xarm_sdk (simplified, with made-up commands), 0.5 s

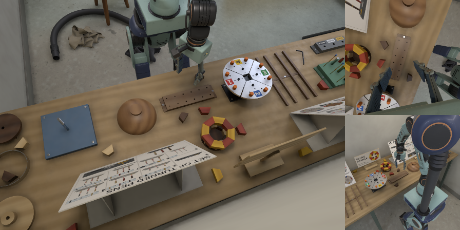R 399 -26 981, 0 1 -100, -87 -50 0, 76. Base. Camera 855 -318 1662, -40 22 -89, 34 94 8
arm.set_servo_cartesian([398.7, -26.1, 980.6, -179.9, 0.3, -60.0])
arm.set_gripper_position(465)
base.move(0.0, 0.0, 0.0)

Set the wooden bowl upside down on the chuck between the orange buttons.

arm.set_servo_cartesian([418.8, -152.7, 980.3, -180.1, -0.1, -60.2])
base.move(0.0, -0.1, 0.0)
